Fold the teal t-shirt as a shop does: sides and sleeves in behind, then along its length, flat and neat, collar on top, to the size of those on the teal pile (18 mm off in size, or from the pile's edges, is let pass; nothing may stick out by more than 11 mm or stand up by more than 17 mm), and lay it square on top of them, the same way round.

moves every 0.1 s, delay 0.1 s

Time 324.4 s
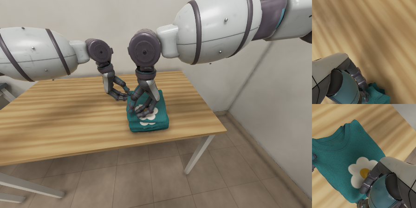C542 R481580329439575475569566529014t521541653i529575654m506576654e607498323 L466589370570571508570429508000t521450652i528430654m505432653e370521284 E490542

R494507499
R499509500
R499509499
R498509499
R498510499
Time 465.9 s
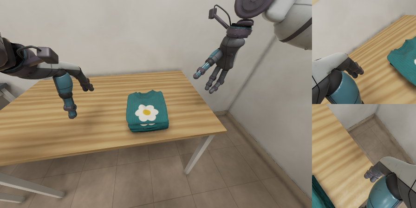C542 R555556347443576470567565536119t521487652i530628654m506630655e658514285 L437559324500600502510502401119t521514652i530371654m506370655e342515234 E490542

R505497498 L495497496
R503499499500499500500 L497499498
R501500499500499500500
hold
hold
hold
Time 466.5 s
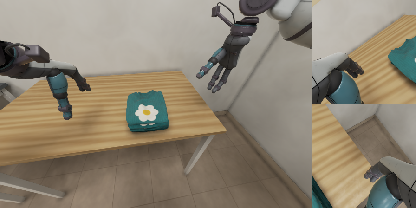C542 R557555346444577469567564537119t521487652i530628654m506630655e659514284 L436558322500600502510502401119t521514652i530371654m506370655e342516232 E490542

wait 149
R497501501t500506501i499498500m500499499 L504501501t500494502i500502501m500502500
R494502501t500509501i499495500m500495499 L508502503t500490502i500506501m500505500e503494508
R493504501t500511501i500492500m500492500 L510502505t500488501i500509500m500508500
R492504501t500511500i500494499m500490500 L511502505t500489500i500509500m500510500
R491504501500501500500t500511500i500495498m500490500 L512504504t500491499i500509499m500511500
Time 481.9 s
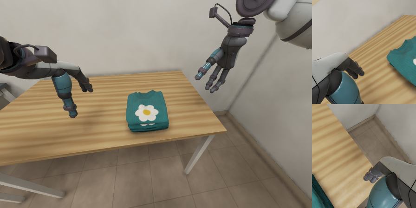C542 R555556346444577469567564537103t521498653i530619656m506623654e658514286 L439559324500600502510502401103t522502654i530380655m506376654e343514236 E490542

R490504500t500511500i500495499m500490500 L513504504t500491500i500510500m500511500
R490504500t500510500i500493500m500490500 L514504505t500490500i500510500m500511500
R489505501t500511500i500491500m500489500e496496505 L514504506t500489500i500510500m500510500
R489505501t500511500i500490500m500489500e494494506 L515504506t500489500i500510500m500510500
R488505501500501501500t500510500i500489500m500489500 L515505505t500492500i500505500m500511500
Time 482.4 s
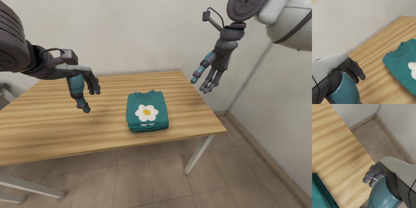C542 R549559346444577470568564536072t521515653i529607655m506606654e655512289 L447561326500600502510502401071t522487653i530396655m506394654e347512246 E490542

R488505501t500508500i500489500m500489500 L515505505t500498500i500505500m500505500
R488506500t500508500i500489500m500489500 L515505506t500498500i500504500m500505500e509495517
R487506500t500508500i500489500m500489500 L515505506i500503500m500501500e510494517
R486507501500501500500t500509500i500489500m500490500 L516506506t500489499i500507499m500504499e510496518
R486507501t500502500i500495500m500495500 L515506506500499500500t500499500i500501500m500501500e510496518
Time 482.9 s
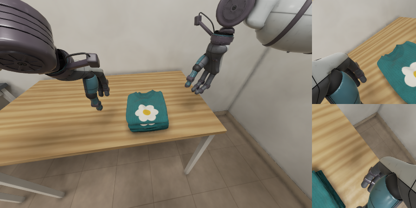C542 R543561347443576470567564536044t521527653i529591655m506590654e652511292 L454563329500600502510502401058t522481653i530403655m506403655e351510253 E490542

R486506500t500503500i500495500m500496500 L515506506
R487506500500501501500m500499500 L515506506
R486506500t501510498i500493498m500497499 L515507506
R486507500t500501500i500499500m500499500 L515507506
R486507500t500499500 L514507506
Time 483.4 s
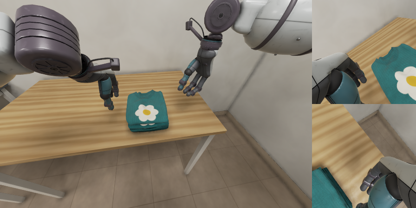C542 R534565347442576471568565535025t522536653i529581654m506583654e647511298 L463567333500600502511502401055t522480653i530404655m506404654e358509265 E490542

R486507500500501500500m500501501 L513507505
R485506500 L513507505e510499514
R485507499 L513507505e511498514
R486507499 L513507505e510498513
R486507499500501501500 L512508505
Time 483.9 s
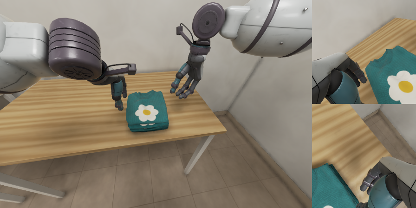C542 R527569347442576471568565534030t521533653i529583655m506583655e643510303 L470570335500600502511502401055t521480653i530404655m506404654e362509272 E490542

R486507500e492498507 L511508505
R487506499e491496507 L511507505
R487506499 L510507505501499500500
R487506499500501500500 L510507504
R487506499 L509507504
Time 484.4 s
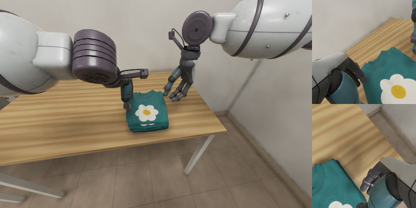C542 R520572346441576471568566533030t521533653i529583655m506583655e638510307 L476574338500600502511502401055t522480653i530404655m506404654e368509278 E490542

R488506499 L508507504
R489506499500501501500 L508507503
R489505499 L507507503
R489505499 L507506503
R490505499 L506506503
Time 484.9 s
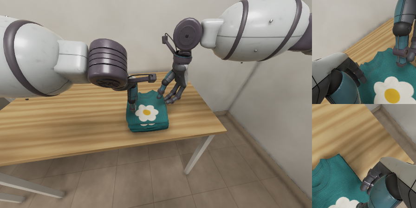C542 R512576346440575472568566532030t521533653i529583655m506583655e632510312 L481579340500600502512502401055t522480653i530404655m506404654e372511284 E490542

R490505499 L505506503
R491504498 L505506502
R492504499e493497504 L505505502
R493504499 L504504502e505500504
R494503499500501500500 L503504501e504499503
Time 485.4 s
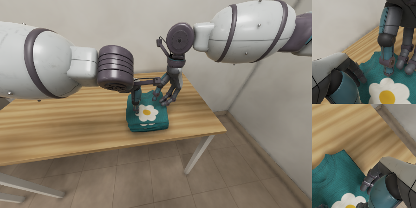C542 R508578345440575472568566532030t521533653i529583655m506583655e629510314 L483581341500600502512502401055t522480653i530404655m506404654e374513286 E490542

R496501499
hold
L500500500
hold
hold
hold
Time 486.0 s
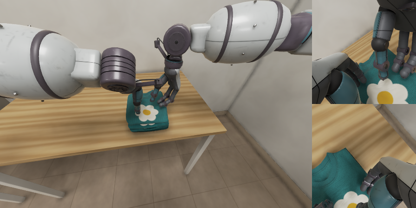C542 R506579345440575473568566532030t521533653i529583655m506583655e628509315 L484582342500600502512502401055t522480653i530404655m506404654e375513287 E490542

R500503500 L500503500
R500506500 L500507500
R500509500 L500509500
R500510501 L500510501
R500510501 L500511500
R500510500 L500511500
